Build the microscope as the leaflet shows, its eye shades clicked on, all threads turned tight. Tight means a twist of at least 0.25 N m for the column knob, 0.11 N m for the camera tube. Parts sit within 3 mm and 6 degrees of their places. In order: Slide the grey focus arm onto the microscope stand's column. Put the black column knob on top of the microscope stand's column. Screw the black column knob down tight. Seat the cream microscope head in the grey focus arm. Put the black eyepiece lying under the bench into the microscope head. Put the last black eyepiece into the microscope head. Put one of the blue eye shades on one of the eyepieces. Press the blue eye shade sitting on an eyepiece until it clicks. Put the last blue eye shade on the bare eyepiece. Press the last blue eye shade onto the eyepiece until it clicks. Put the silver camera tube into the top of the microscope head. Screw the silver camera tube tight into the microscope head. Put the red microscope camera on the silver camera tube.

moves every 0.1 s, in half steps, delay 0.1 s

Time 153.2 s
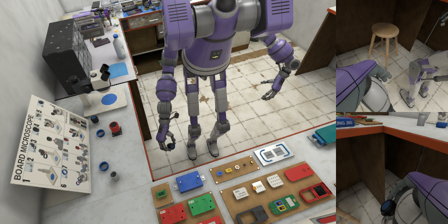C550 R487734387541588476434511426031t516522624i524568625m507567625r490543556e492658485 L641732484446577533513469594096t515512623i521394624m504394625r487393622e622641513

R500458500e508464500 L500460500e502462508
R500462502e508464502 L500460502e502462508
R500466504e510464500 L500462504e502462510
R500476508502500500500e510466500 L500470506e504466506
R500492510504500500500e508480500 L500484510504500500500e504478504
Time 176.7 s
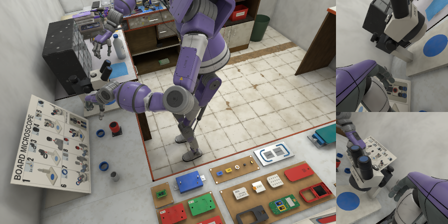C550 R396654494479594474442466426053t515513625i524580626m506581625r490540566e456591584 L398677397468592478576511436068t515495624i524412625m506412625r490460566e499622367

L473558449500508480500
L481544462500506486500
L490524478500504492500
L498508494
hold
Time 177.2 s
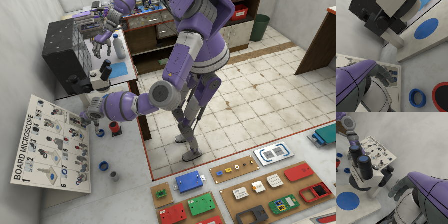C550 R396654494479594474442466426053t515513625i524580626m506581625r490540566e456591584 L394687388478596480573503432068t515495624i524412625m506412625r490460566e490620370

hold
hold
L508518508t500497500i500504500m500503500
L516538516t500495500i500506500m500505500
L516556518t500495500i500506500
L512562512500498498500t500495500i500506500m500505500
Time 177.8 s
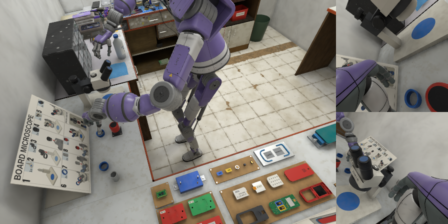C550 R396654494479594474442466426053t515513625i524580626m506581625r490540566e456591584 L396692390478596480573503432061t515492624i524417625m506416625r490460566e491624372

L506556506t500495500i500505500m500504500
L502542502i500505500m500504500
L500524500t500496500i500505500m501504500
Lt500496500i500505500m501504500
Lt500496500i500504500m500504500
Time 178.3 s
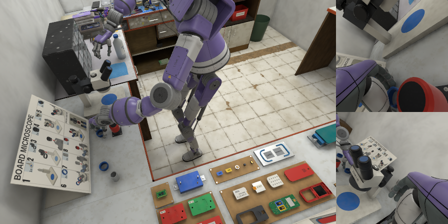C550 R396654494479594473442466426053t515513625i524580626m506581625r490540566e456591584 L397703392479596480574502432048t515486624i524424625m506422625r490460566e490627376

Lt500496500i500504500m500504500
Lt500496500i500504500m500504500
Lt500496500i500504500m500504500
Lt500496500i500504500m500504500
Lt500501500i499499500m500504500
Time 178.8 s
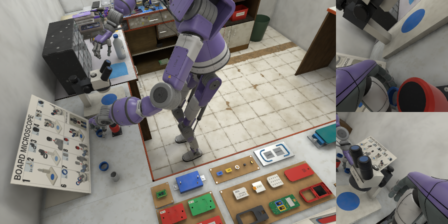C550 R396654494479594473442466426053t515513625i524580626m506581625r490540566e456591584 L397703392479596480574502433038t515481625i524429625m506428625r490460566e490627376

Lt500496499i499501500m500501500
Lt501489498i499505499m500503499r500500498
Lt501481496i499508498m500505498r500500497
Lt501486498i499507499
Li499508499r500500497
Lt501487498m500506499r500500497
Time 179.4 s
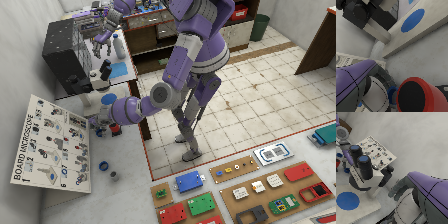C550 R396654494479594473442466426053t515513625i524580626m506581625r490540566e456591584 L397703392479596480574502433036t515479624i524429625m506429625r490460563e490627376

L500498500t501486497m500506498
L500480500r500500497
L502456504500500502500t501485497i499508498m499507498
L506430520500500508500r500499497
L513418536498498512500r500499497
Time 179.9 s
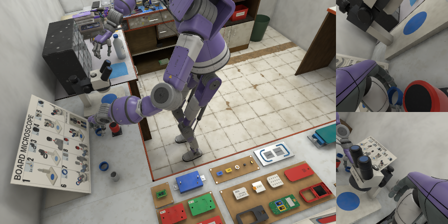C550 R396654494479594473442466426053t515513625i524580626m506581625r490540566e456591584 L397697392478595480574503433035t515479624i524430626m506429625r490459559e493625372

L519412550496498516500t501483497i499509498m500507498
L519414556496496516500t501481496i499510498m500508498r500499498
L519412556498496518500
L519410558498498518500r500498499
L521412558496498518500
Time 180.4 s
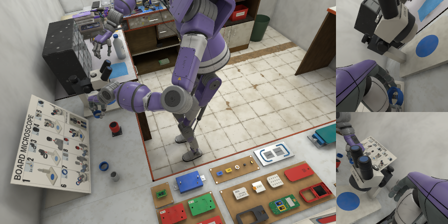C550 R396654494479594473442466426053t515513625i524580626m506581625r490540566e456591584 L401673406464590476574512434035t515479624i524430626m506429625r490458556e502625368

L519412558496496518500
L519414556496496518500
L519412558496498518500
L519414558496498518500
L519418558496496520500
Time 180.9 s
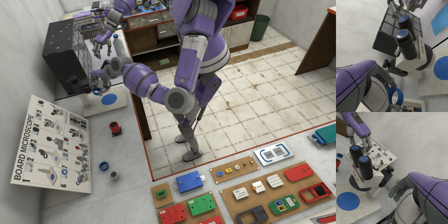C550 R396654494479594473442466426053t515513625i524580626m506581625r490540566e456591584 L406648421450582471573522436035t515479624i524430626m506429625r490456555e501629372

L523426568496496522500
L526438579494496522500
L528460589494496520500e467536565
L532480599496496518500
L532502601496498516500
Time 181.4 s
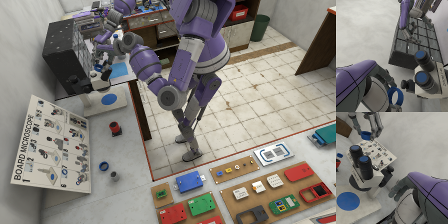C550 R396654494479594474442466426053t515513625i524580626m506581625r490540566e456591584 L412632442437569465571533437035t515479624i524430626m506429625r490456555e493638388

L532516599496498518500
L528524595496498518500
L518528580496498514500e509526564
L501532548498498510500e503512534
L486530512
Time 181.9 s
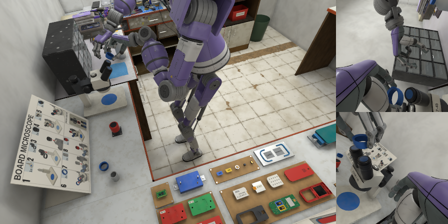C550 R396654494479594474442466426053t515513625i524580626m506581625r490540566e456591584 L418637466429558461567540437035t515479624i524430626m506429625r490456555e495647406

L486520496
hold
hold
hold
L496502498500500496500
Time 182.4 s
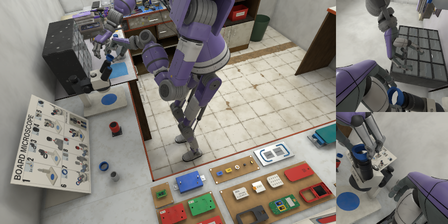C550 R396654494479594473442466426053t515513625i524580626m506581625r490540566e456591584 L416640466428558461567541438035t515479624i524430626m506429625r490456555e495647405

L490506496500500494500
L486512496
L486516498500500498500
L488514498500500498500
L490512498
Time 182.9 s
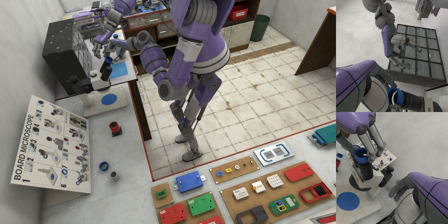C550 R396654494479594474442466426053t515513625i524580626m506581625r490540566e456591584 L413643466430560461568539438035t515479624i524430626m506429625r490456555e494647405

hold
L498504498
hold
hold
L498500500500500500500
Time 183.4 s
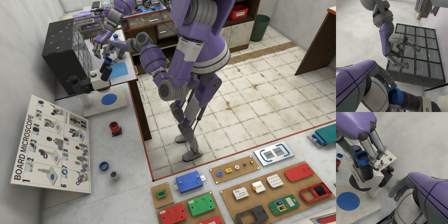C550 R396654494479594473442466426053t515513625i524580626m506581625r490540566e456591584 L413644465430560461568539438035t515479624i524430626m506429625r490456555e494646405

hold
hold
hold
L500500500
hold
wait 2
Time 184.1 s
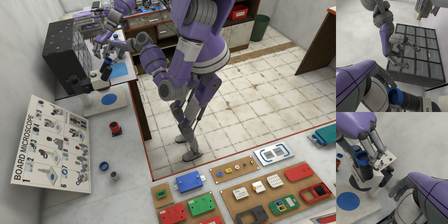C550 R396654494479594473442466426053t515513625i524580626m506581625r490540566e456591584 L413643466430560461568539438035t515479624i524430626m506429625r490456555e494647405

Lt500483496
L498502498t500492499i500505499m500504499
L496504498498500498500t501500500i500499500m500500501
Lt500501500m500499500
L498504498500500500500t500501500i500498500m500498500
Lt500502500i500498500m500497500
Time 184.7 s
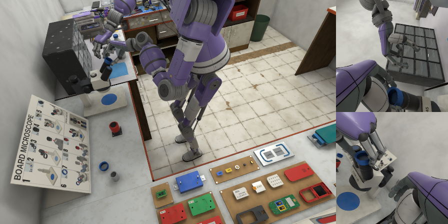C550 R396654494479594473442466426053t515513625i524580626m506581625r490540566e456591584 L413644465430560461568538437039t514481625i524428626m506428625r490456555e494646405

L500500500500500498500t500503500i500496500m500496500
L504494500506502494500t500506500i500493500m500494500r500502504
L508486500512504488500t500504500r500503506
L510482500516506480500t501502500r500502507
L512478500519508476500r500501506
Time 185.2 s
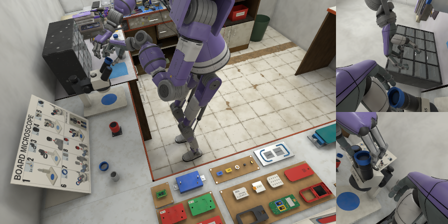C550 R396654494479594473442466426053t515513625i524580626m506581625r490540566e456591584 L414642466435569468570537438050t514486625i524421626m506421625r490459561e493646404

L512480500516508480500m501499500r500501505
L510484500512506484500
L506492500508502490500
hold
L500500500500500500500
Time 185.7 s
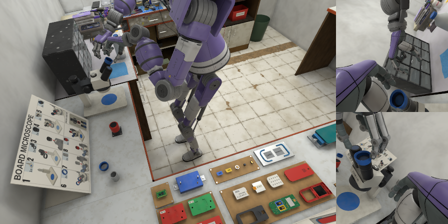C550 R396654494479594473442466426053t515513625i524580626m506581625r490540566e456591584 L416639466442579478571535439051t515486625i524421626m507420625r490460566e491645403

hold
Lt500497500i500503500m500503500
Lt500491500i500509500m500509500
L500500500498502500500t500498500i500502500m500502500
L500500500500500500500t500493499i499503499m500503499r500499499
Lt500499500i500503500m500503500r500499500
L500500500500500500500t500496500i500505500m500505500
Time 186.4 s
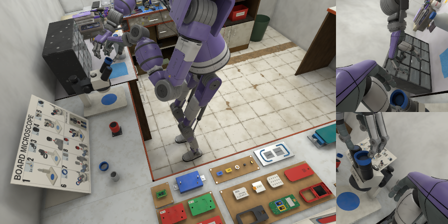C550 R396654494479594473442466426053t515513625i524580626m506581625r490540566e456591584 L416639466442579478571535439039t515480624i524426625m507425625r490460565e491645403

Lt500497500i500504500m500504500r500500501
L498504500t500496500i500504500m500504500
L494508500t500495499i500503499m500503499
L492512498t501489498i499506499m499506499r500500497
L490512498500500502500t499500500i500501500m499500500r500501500
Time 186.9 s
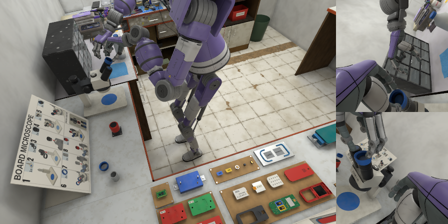C550 R396654494479594473442466426053t515513625i524580626m506581625r490540566e456591584 L416640466442579478571535439027t515474624i524433625m507432625r490459566e491645403

L488514496t500495499i500503500m500502500r500500499
L486518492t499504501i501497501m500497501r500500502
L484522488t499505501i501495501m501497501
R496502500 L484524488t499507502r500500501
L484526488t500508502i501493502m501495502
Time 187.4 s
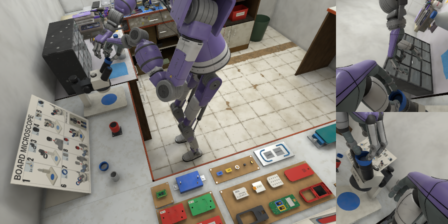C550 R396654494479594473442466426053t515513625i524580626m506581625r490540566e457591584 L414641466440577479569537438019t515469623i523436624m506435624r490460566e492645402

Lt500509502
Lt500510502i501491503m500494503
Lt500511502m500493503
Lt500512502i501490503m500493504
L482528486t500514502i501489503m501492504
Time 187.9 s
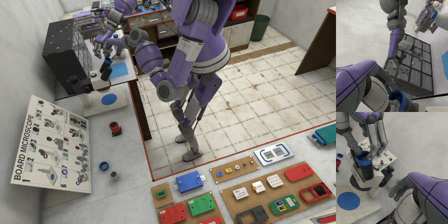C550 R396654494479594473442466426053t515513625i524580626m506581625r490540566e456591584 L414641466440577480569538438018t515469623i523436624m506435624r490460566e492645402

L480530484t500515502i501488503
L480532484t500516502i501487503m501491504
Lt501517503i501486503
Lt501518503i501485503m501490504
Lt501519502m501489504
Lt501521502i501484503
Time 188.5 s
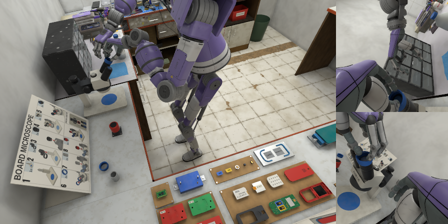C550 R396654494479594473442466426053t515513625i524580626m506581625r490540566e456591584 L414641466439577480568538438018t515469623i523436624m506435624r490460566e493645402

L478534482t501522502i502483503m501488504
L476538481t501523503i502482503m501488505
L474538479t501524503i502481503m501487505
Lt501525503
L476538480t501526502i502480503m501486505
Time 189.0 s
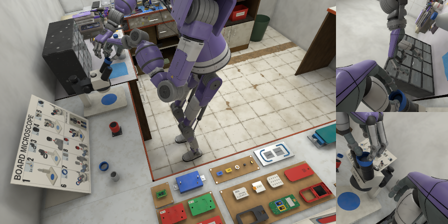C550 R397654494479594473442466426053t515513625i524580626m506581625r490540566e456591584 L414641466439577481568539438019t515469624i523436624m506434624r490460566e493645401

Lt501527502i502479503
L478536482t501530501i502477503m501483505
L486524486t501531501i502476503
L496510490t501532501i502475502m501482505e490496504
L508494498t502533501i501493500
L522480504t502528500i499513499m500496501
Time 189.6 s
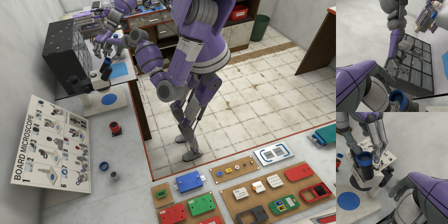C550 R395654494479594473442466426053t515513625i524580626m506581625r490540566e456591584 L414640466440577478570537438050t514481625i525413627m507420629r490460566e491645402

L520482504t502509500i499517499m499510497
Lt499483500i499512498m499512496
Lt499476500m499509497
Lt499480499
Li500501500
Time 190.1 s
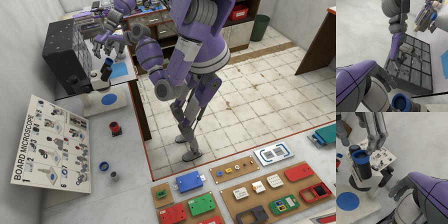C550 R395654494479594473442466426053t515513625i524580626m506581625r490540566e456591584 L417637466442578478571535439038t515483625i524430625m506429626r490460566e491645404

L502500502
L508492500t500506500i500493500m500492500
L520476496t500513500i500487500m500487500
L515472472500498494500t500517500i500482500m500483500
L491486434500494486500t500513500
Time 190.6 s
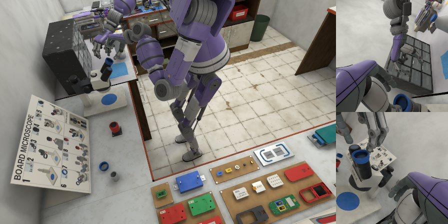C550 R395654494479594473442466426053t515513625i524580626m506581625r490540566e456591584 L420634466442578478571535439049t515485625i524421625m506421626r490460566e490644403

L474502403502492482500
L468506391502492482500
L472512393502494484500e516468424
L476520395500494484500
L480528396500494486500
